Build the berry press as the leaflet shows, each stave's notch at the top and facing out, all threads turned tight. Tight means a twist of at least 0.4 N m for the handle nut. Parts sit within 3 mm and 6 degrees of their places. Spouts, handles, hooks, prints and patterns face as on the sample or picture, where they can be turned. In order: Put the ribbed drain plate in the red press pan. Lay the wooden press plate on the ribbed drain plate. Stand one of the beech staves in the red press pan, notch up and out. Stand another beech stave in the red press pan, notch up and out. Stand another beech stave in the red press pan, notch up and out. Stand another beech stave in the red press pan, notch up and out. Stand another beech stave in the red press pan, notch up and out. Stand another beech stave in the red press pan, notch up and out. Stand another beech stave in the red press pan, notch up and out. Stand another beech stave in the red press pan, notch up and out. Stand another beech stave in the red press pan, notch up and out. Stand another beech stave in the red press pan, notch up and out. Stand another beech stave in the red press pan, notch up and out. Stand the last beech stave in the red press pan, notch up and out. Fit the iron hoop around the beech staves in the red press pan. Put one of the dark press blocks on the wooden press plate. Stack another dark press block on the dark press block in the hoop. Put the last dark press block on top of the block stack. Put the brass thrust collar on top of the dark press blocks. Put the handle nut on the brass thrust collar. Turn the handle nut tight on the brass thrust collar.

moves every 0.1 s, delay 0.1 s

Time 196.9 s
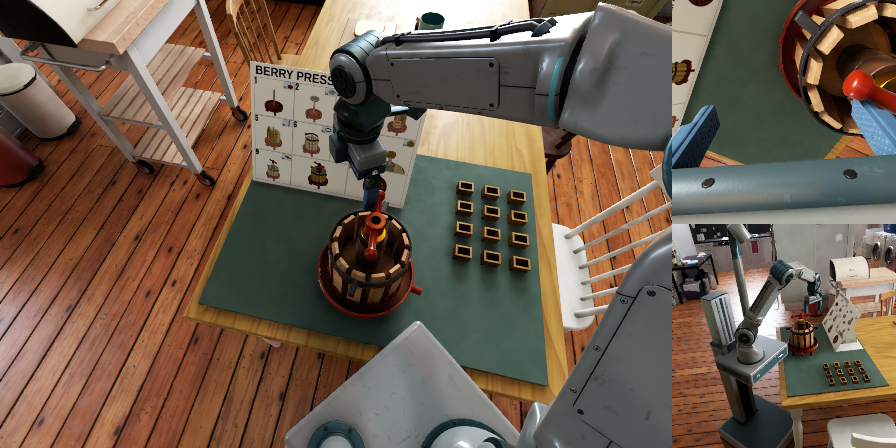C561 R507624340502600500536499407110e558533278 E552561

R528500470500493500500
R515500460500493500500
R496500456500493500500
R480500459500493500500
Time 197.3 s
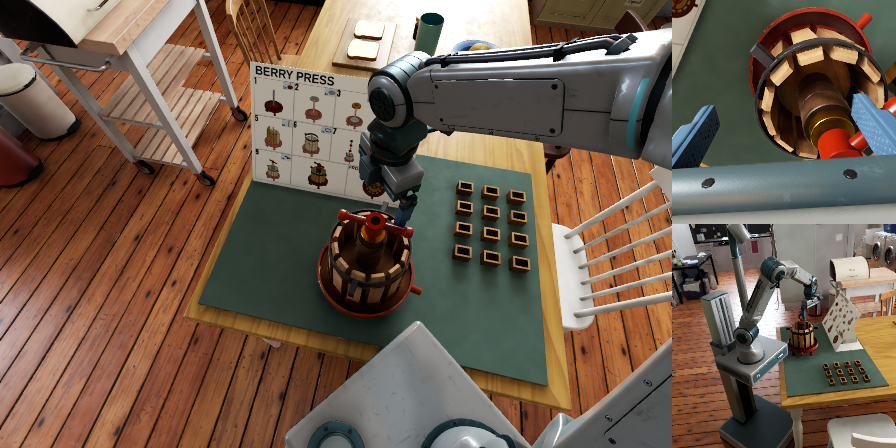C561 R517624328502600500545499411110e563527267 E552561

R465500470500493500500
R457501484499493500500
R455501503499493500500
R460501519499494500500
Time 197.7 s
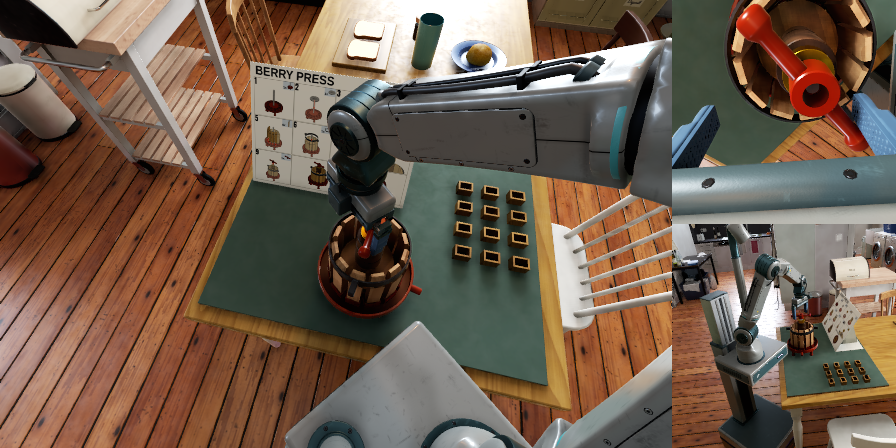C560 R502624318502600500554499416110e558524262 E552561

R473501532500494500500
R488501539500494501500
R508501539500493501500
R523501532500493500500
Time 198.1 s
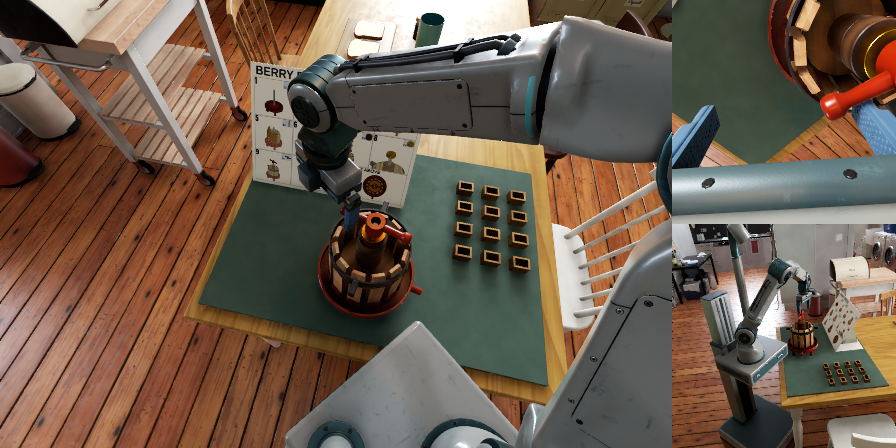C561 R493625331502600499561498421110e554532277 E552561

R535500517501493500500
R540500502501493500500
R537500483501493501500
R529500469500493500500
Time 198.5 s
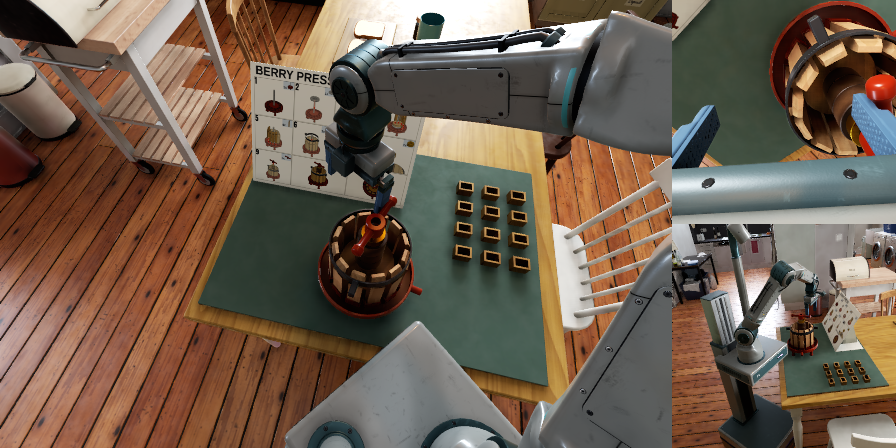C561 R507625336502600500569499428110e561534278 E552561

R513500458500493500500
R497500455500493500500
R478500459500493500500
R465500469499494500500
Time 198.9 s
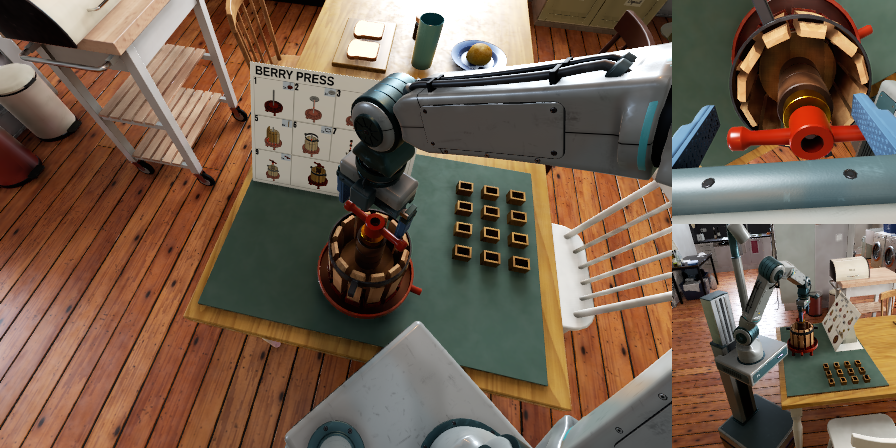C560 R511625320501600500576499435110e564526265 E552561

R457501486499494500500
R456501502499493500500
R463501519500493500500
R474501532500493500500
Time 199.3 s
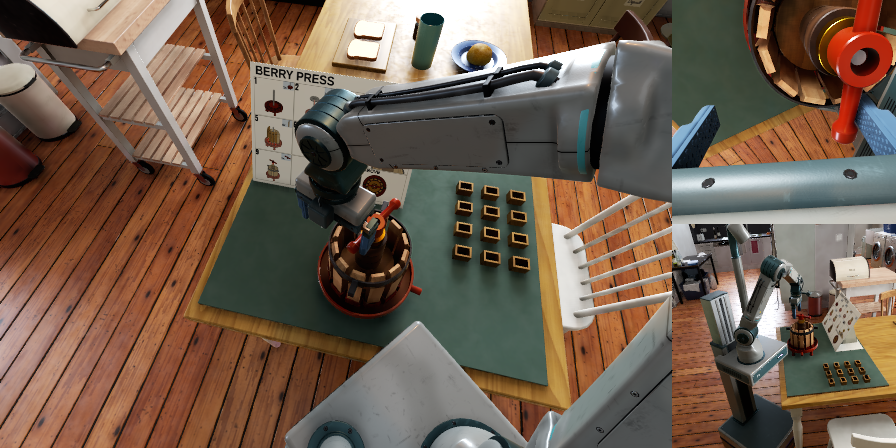C561 R494625316502600499582498443110e558527268 E552561

R492501539500493500500
R509501539500493500500
R526500529500494501500
R537500516500494501500
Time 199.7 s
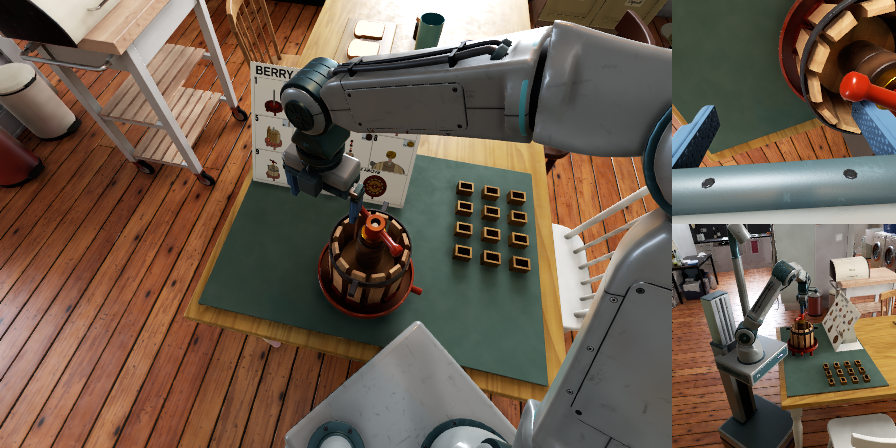C561 R492626330502600499587498451110e556535281 E552561

R541500498501493500500
R538500482501493500500e526488474
R527500467501493500500
R515500457500493500500
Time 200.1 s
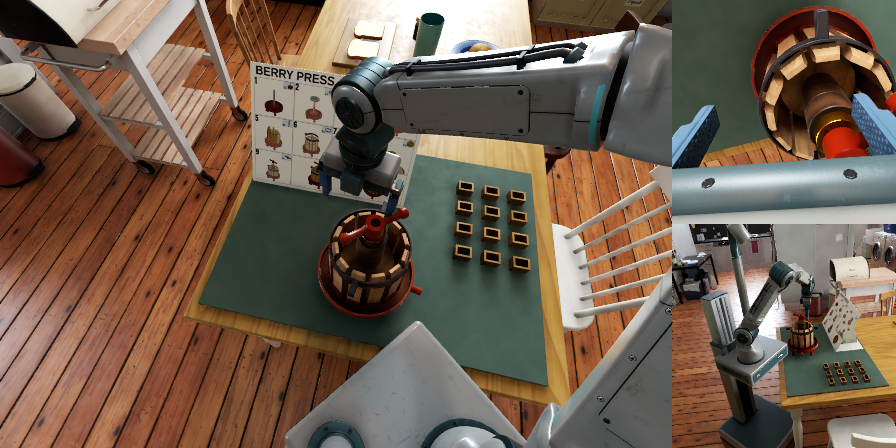C561 R507626328501600500591499459110e565533276 E552561

R495500454500493500500
R479500458499493500500
R465500471499493500500
R458501486499493500500
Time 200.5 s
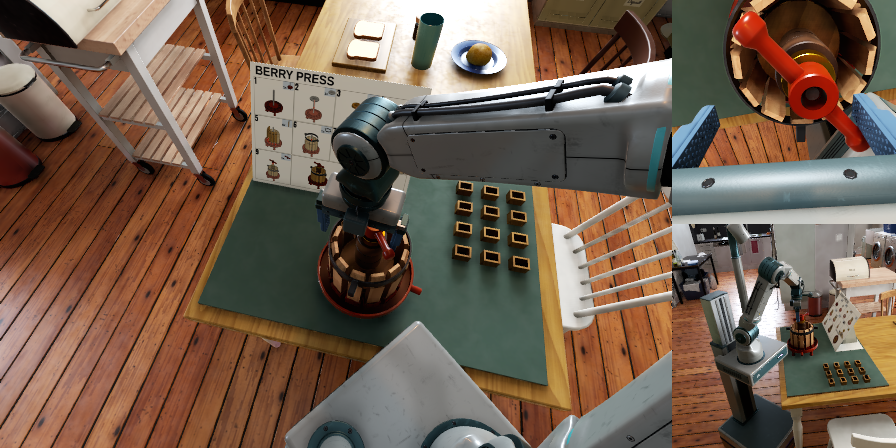C560 R504626311501600500595499469110e566527264 E552561

R458501504499493500500
R464501520500494500500
R478501533500494500500
R493501538500493500500
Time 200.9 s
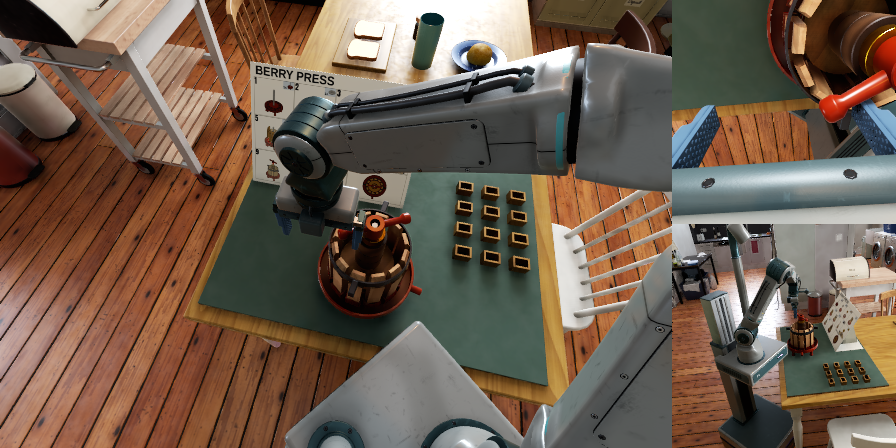C561 R488626314502600500597498478110e558530274 E552561

R513501536500493501500
R528500529500493501500
R539500514501494500500
R542500498501493500500
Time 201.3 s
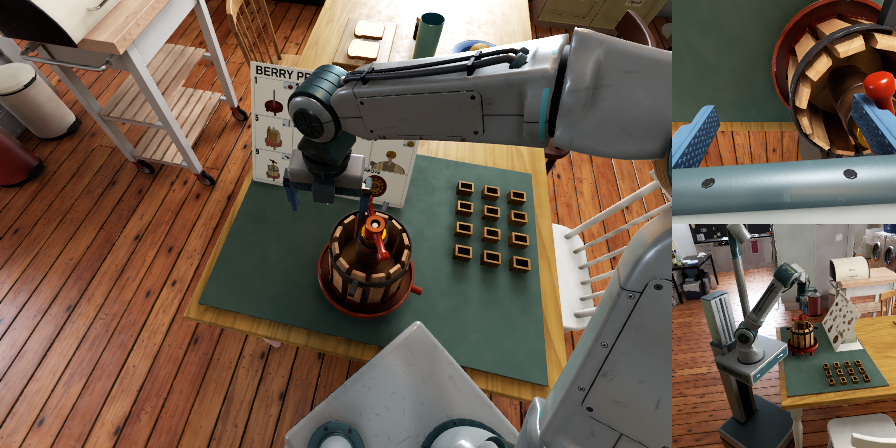C561 R494627327501600499599499488110e561536282 E552561

R538500479501493500500
R529500466500493500500
R516501455499494499500
R503501451499495499489
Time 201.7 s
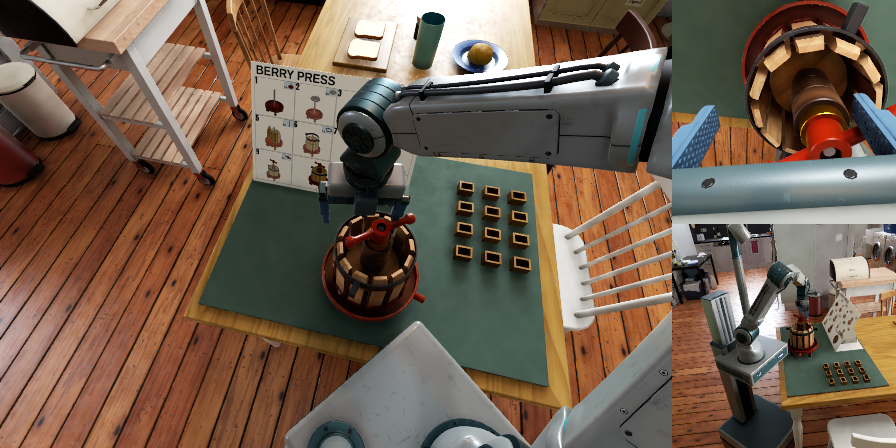C561 R508627319501600500600499498110e570532271 E552561

R499500471499497500500
R506500500500499500460
R500501501500500500467
hold
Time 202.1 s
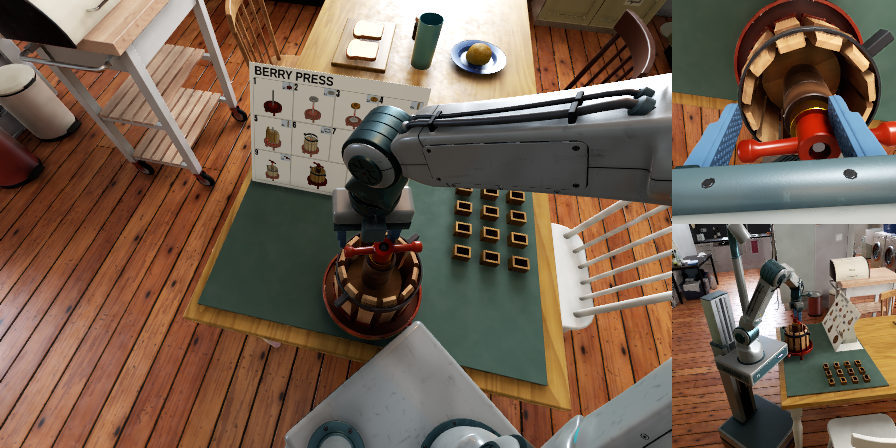C561 R509627310502600500600498503067e571528264 E552561

hold
hold
hold
R500492501500508500500 B500500500
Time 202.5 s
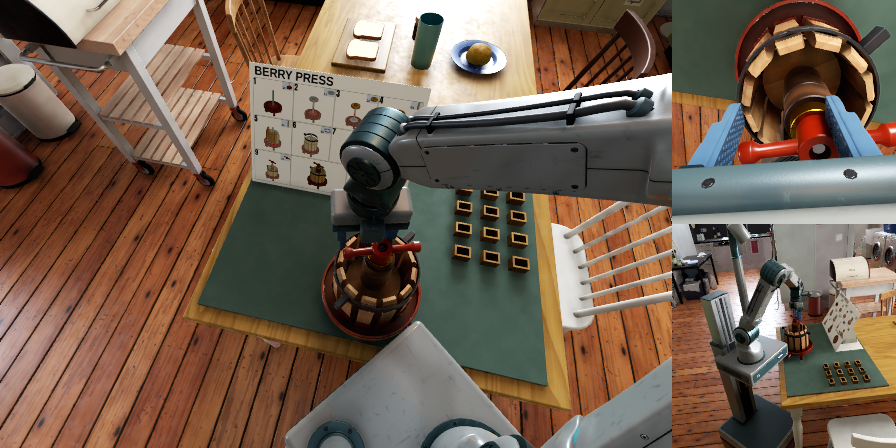C561 R508627310502600501600498504067e571528264 E552561

R500484502500516500500
R499475501500521500500
R500472498500522500500
R500500500500501500500
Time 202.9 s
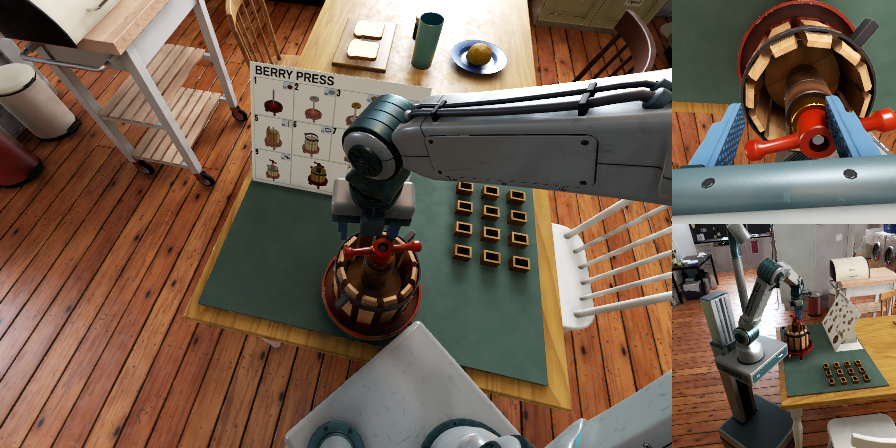C561 R509624311502600501600498492066e570526262 E552561

hold
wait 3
R501491502
R502482503500501500500
R502479503500508500500
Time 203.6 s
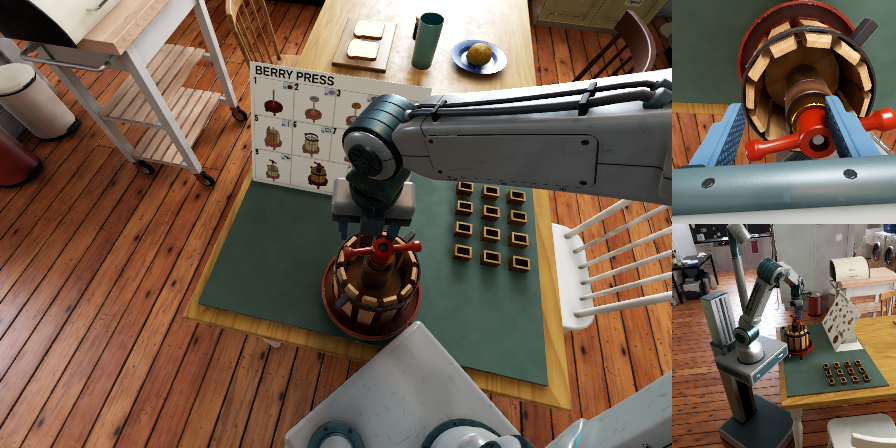C561 R509623312502600501600498492066e570526261 E552561

R502483500500516500500
R505489492500520500500
R510495485500521500500
R513501480500521500500
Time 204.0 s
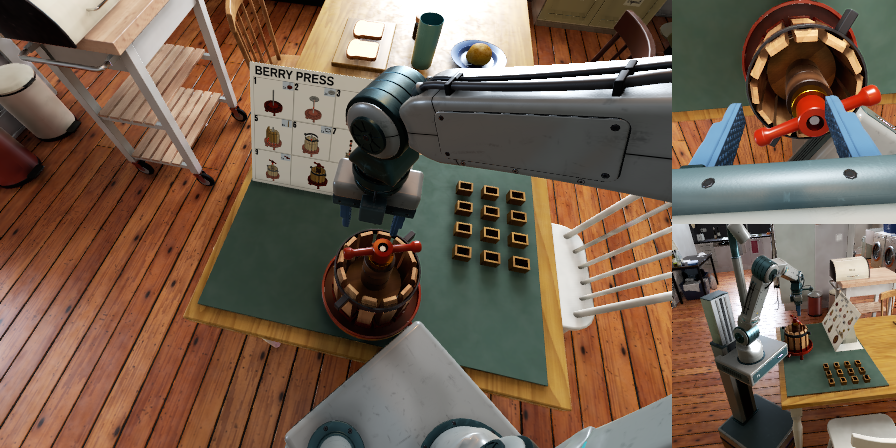C561 R510616311502600501596498474066e568523254 E552561

R513506482500521501500
R508515488500521501500
R503522495500521500500
R499523500500520500500
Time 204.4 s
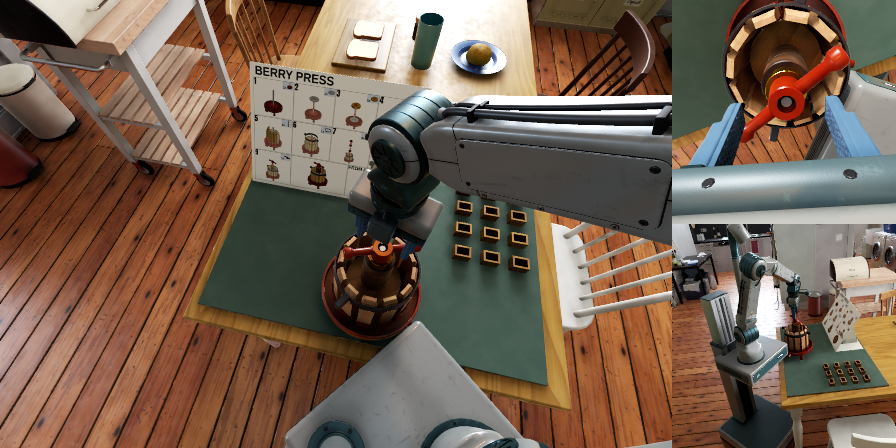C560 R515618305502600501584499446066e564519244 E552561

R499520501500519500500
R501511500500512500500
R501504500500505500500
hold
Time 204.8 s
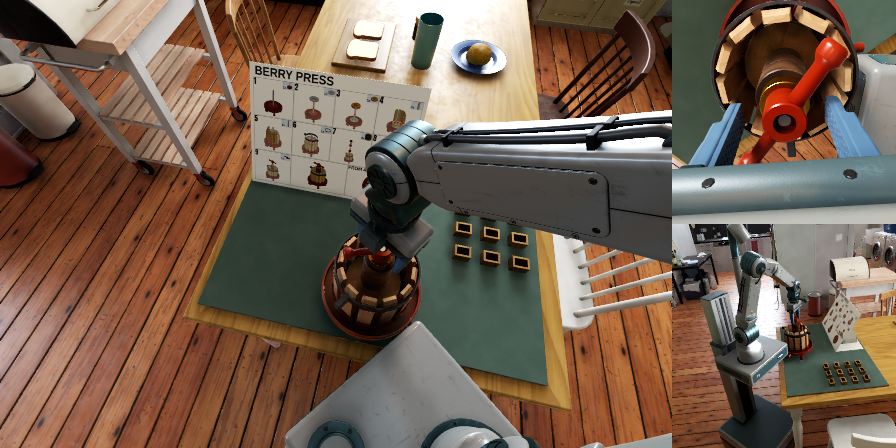C561 R515626305502600501568499427066e559519246 E552561

R500500500500500500460
R500500500500500500460
R500500500500500500460
R500500500501500500468
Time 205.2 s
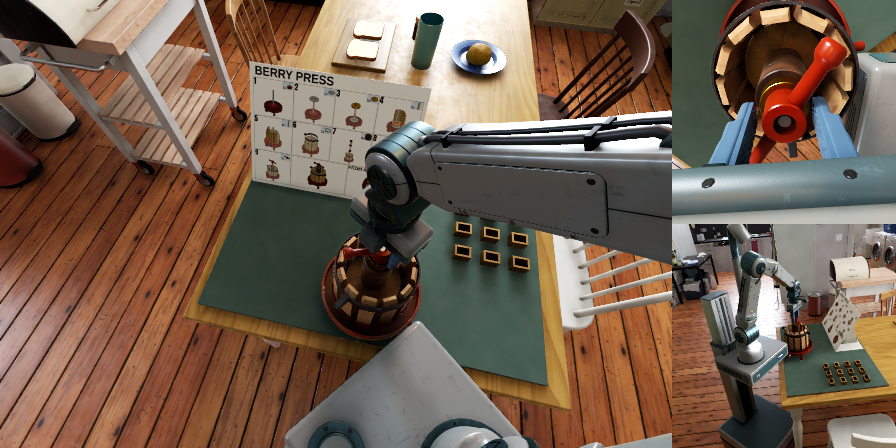C561 R515626304502600501568499426032e559519246 E552561

R500500501
R499499503500498500500
R498498507500496500500
R497497514500490500500
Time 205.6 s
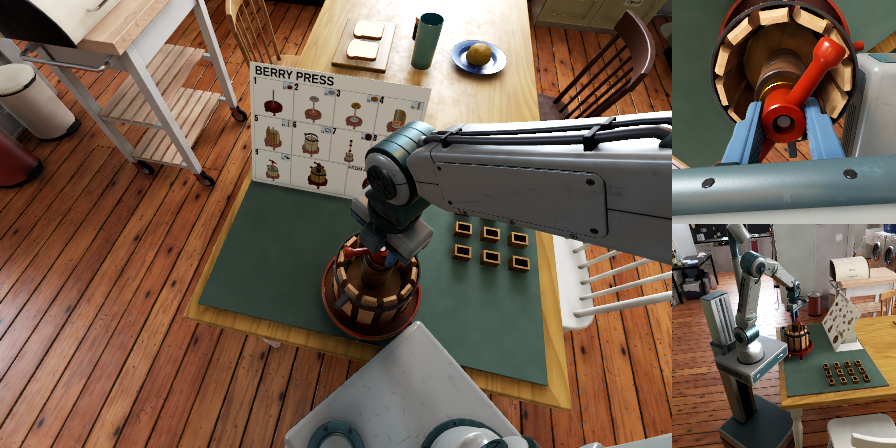C560 R515626305502600501568499426032e559519247 E552561

R495497521500484500500
R493497523500481500500
R493497522501481500500
R493498518501481500500
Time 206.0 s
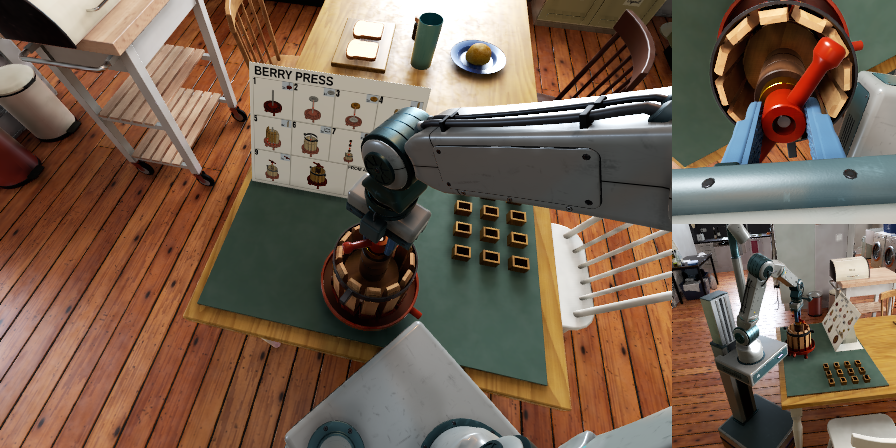C560 R514626310502600501580499440033e563522255 E552561

R494500513500482500500
R495500507500488500500
hold
hold
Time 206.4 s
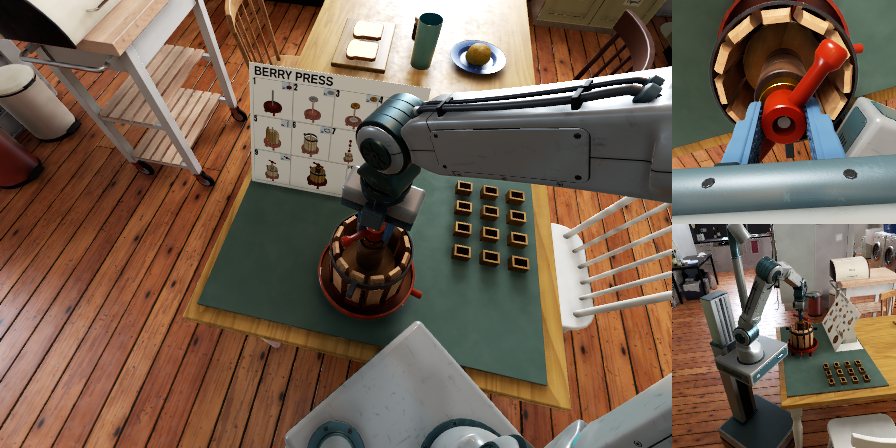C560 R513626315502600501591498458033e567526261 E552561

hold
R498504501
R500508500500495500500
R500509500500482500500
R501510500500469500500
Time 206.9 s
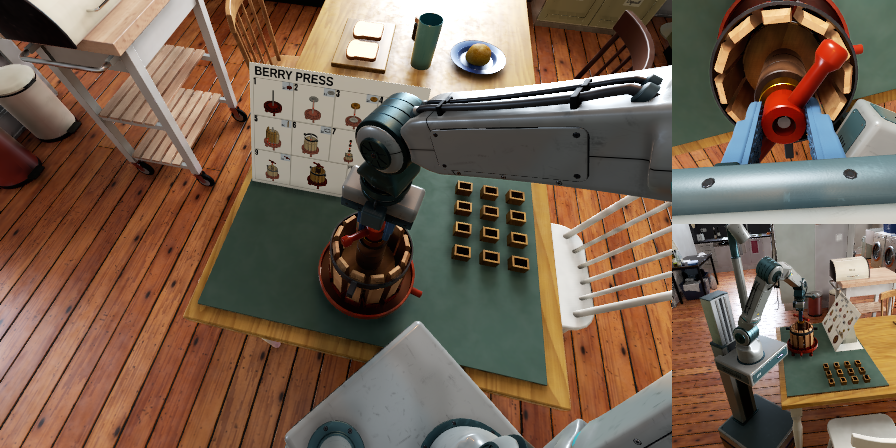C560 R513626316502600501592498460032e568526262 E552561

R500510500500474500500
hold
hold
hold
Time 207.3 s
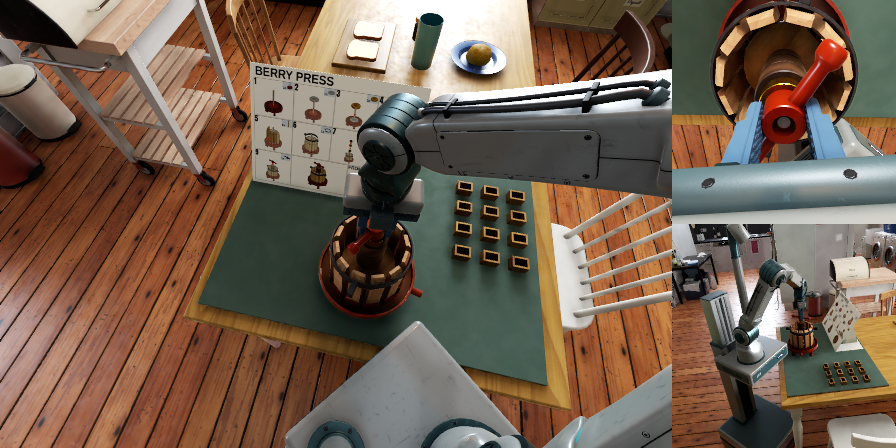C560 R513627316502600502599498488032e572528264 E552561

R500506499500500500523
R500502499500500500540
R500500499500499500540
R500497499500499500538
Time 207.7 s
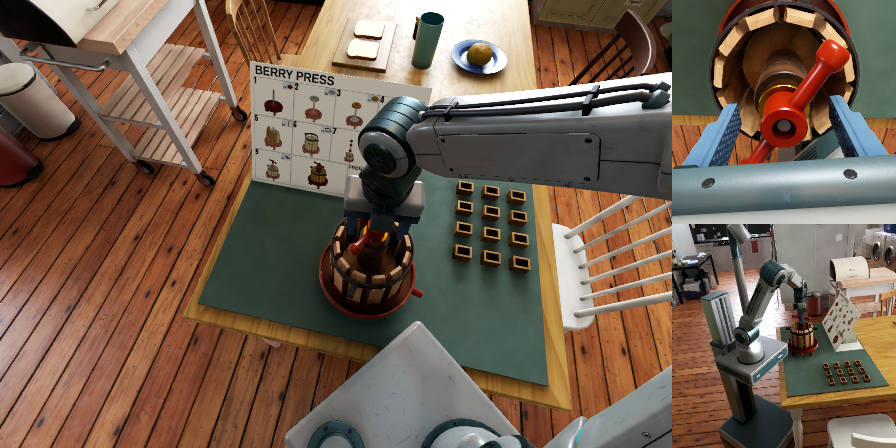C561 R513627315502600501599498489084e572528263 E552561

hold
hold
hold
R500499501500501500500
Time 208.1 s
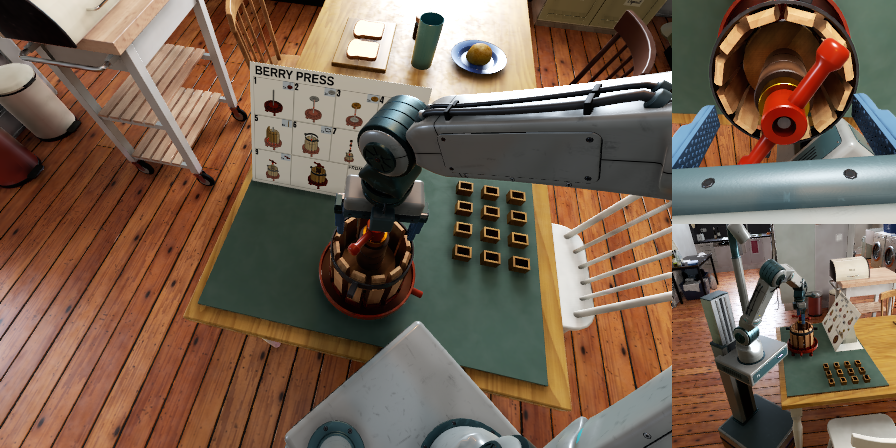C561 R513627315502600501599498489110e572528264 E552561

R495499511500504500500
R489500521500507500500
R485501527500508500500
R483500527500509500500
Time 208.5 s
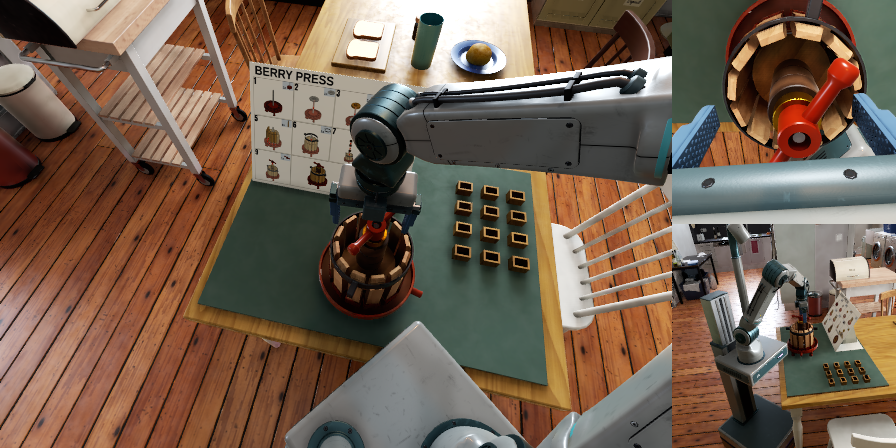C561 R510627320502600501598498483110e571529267 E552561

R475499527500512500500
R466500525500516500500
R461500512500517500500
R463500495500517500500
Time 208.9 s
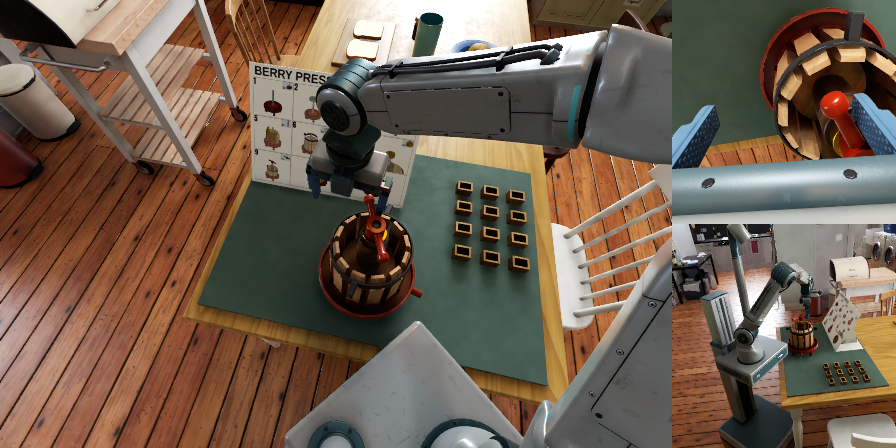C561 R499626331502600501593498464110e563534278 E552561

R474498478501517500500
R487499469501518500500
R506499465501518500500
R523499468500518500500
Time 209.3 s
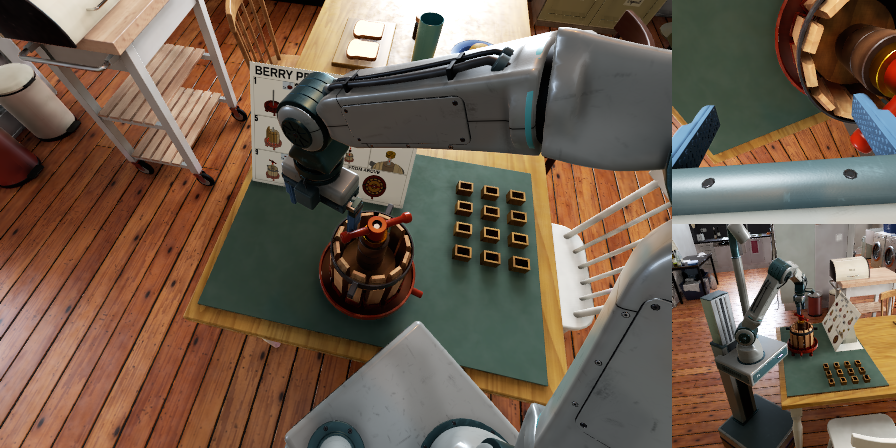C561 R490626322502600502582499443110e555532277 E552561

R538499480500517500500
R547499494500517501500
R549499513500518501500
R545499528500518500500
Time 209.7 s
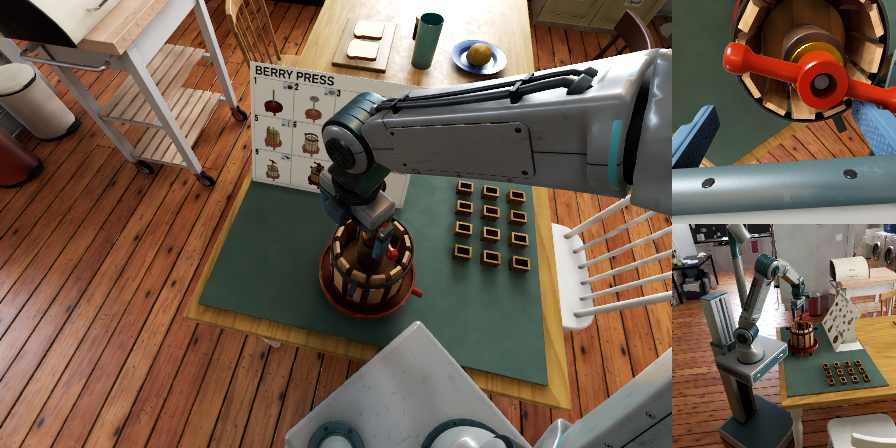C560 R506626316502600502565500424110e558524262 E552561

R531500541500517499500
R515500547500517500500
R497500544500517500500
R483500537500517500500
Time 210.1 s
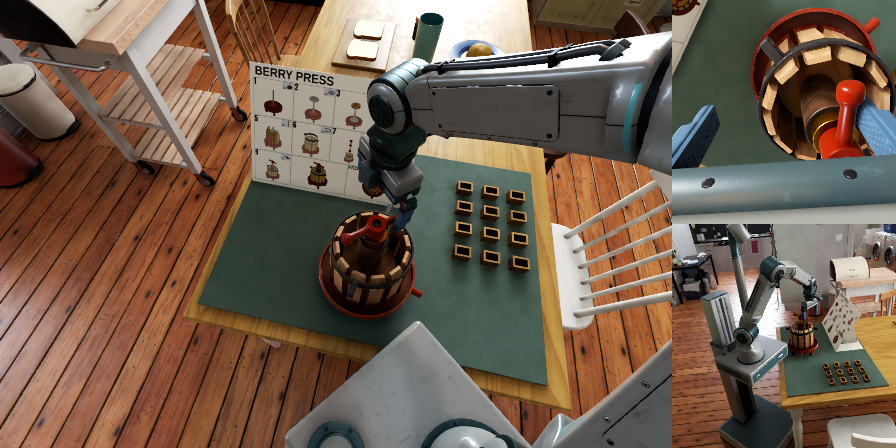C561 R517626332502600501544500410110e562527266 E552561

R470500522500517500500
R465499505501518500500
R470499485501518500500
R479498470501517500500
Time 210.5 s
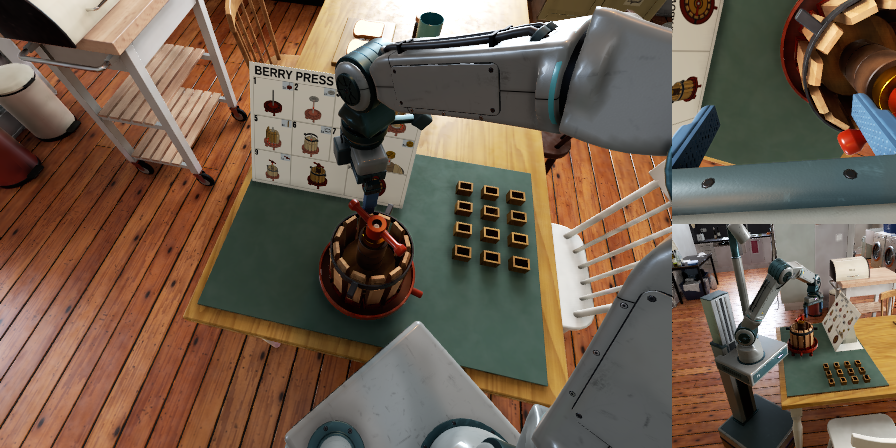C561 R505625339502600501521501402110e557532276 E552561

R496499461500517500500
R511499458500517500500
R530499463500518500500
R543499473500518500500
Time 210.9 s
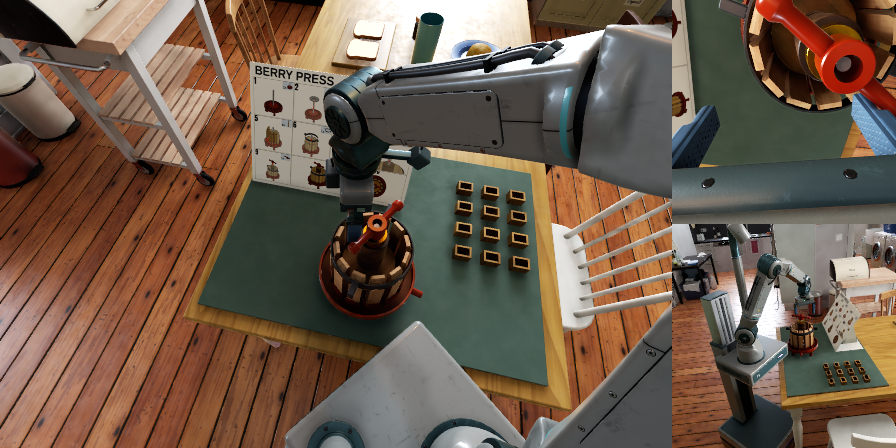C561 R505625324502600502496502400110e552525265 E552561

R551499490500517500500
R551499507500517500500
R543500523500517500500
R531500534500517500500
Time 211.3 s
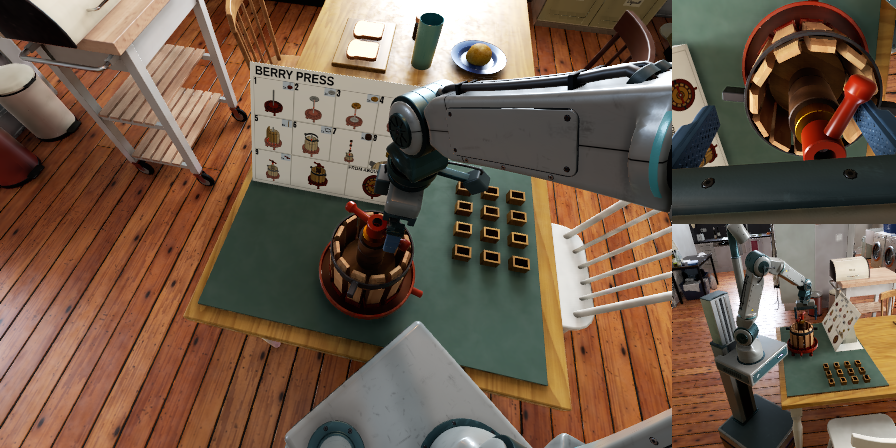C560 R525625322502600502471503404110e554520252 E552561

R512500538500517500500
R495499537500518500500
R478499526500518500500
R468499512500518500500
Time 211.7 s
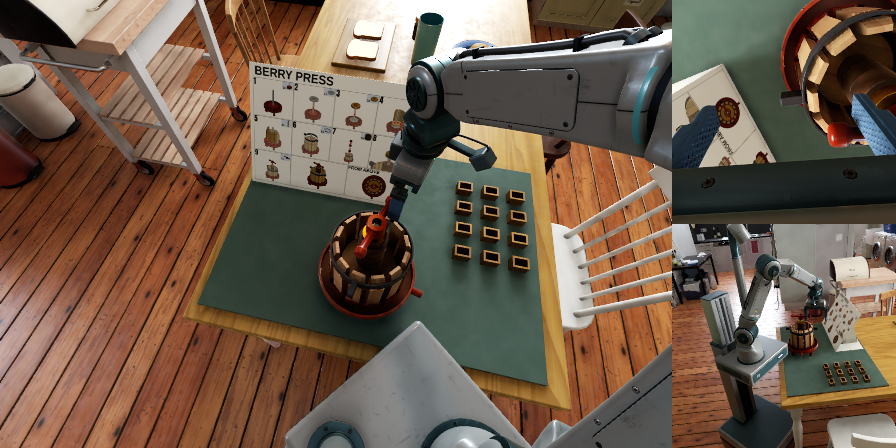C561 R528624336502600502448502414110e558524262 E552561

R465499492500517500500
R468499475500517500500
R480499460501517500500
R493499452501518500500
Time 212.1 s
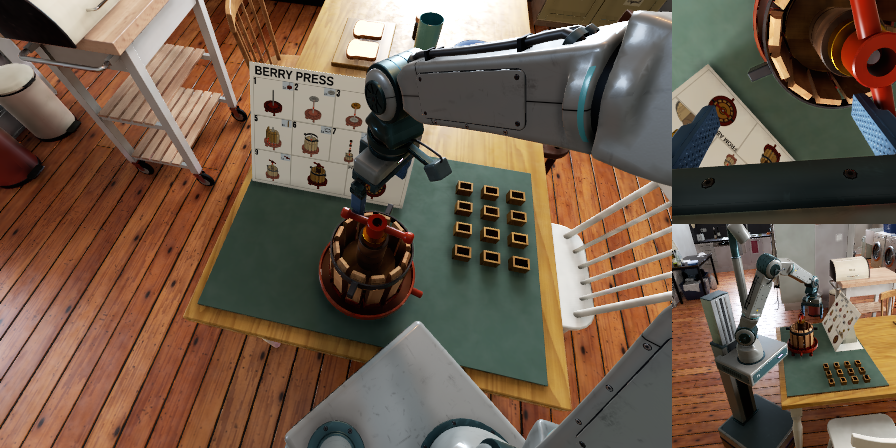C561 R515624331502600501429503430110e552524265 E552561

R513499451500518501500
R529499456500517501500
R542499470500517500500
R546499485500517500500
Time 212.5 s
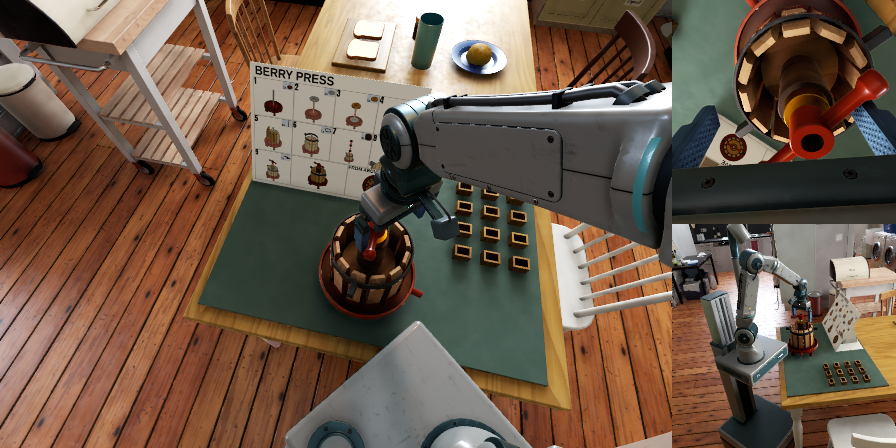C561 R522624313502600502414503449110e547518246 E552561

R544500504499517500500
R537500519499517500500
R521500530500517500500
R504499534500518500500
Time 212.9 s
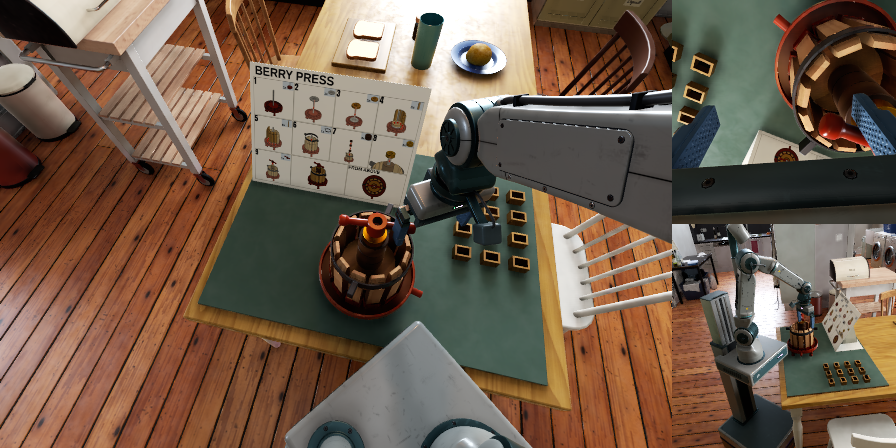C561 R538624316502600502404503472110e548517241 E552561

R484499529500518500500
R470499521500518500500
R460499503501517500500
R457499487501517500500
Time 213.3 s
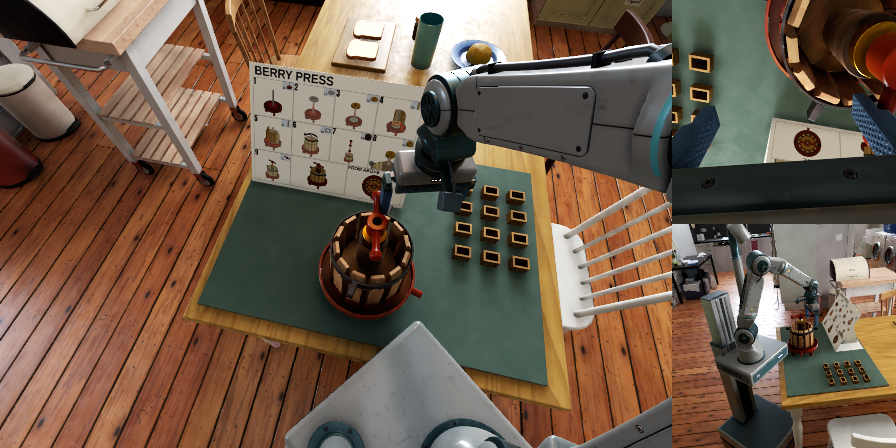C561 R531623326502600501400502497110e551520252 E552561

R462499468500517500500
R473499456500518500500
R491499449500518501500
R507499449500517501500
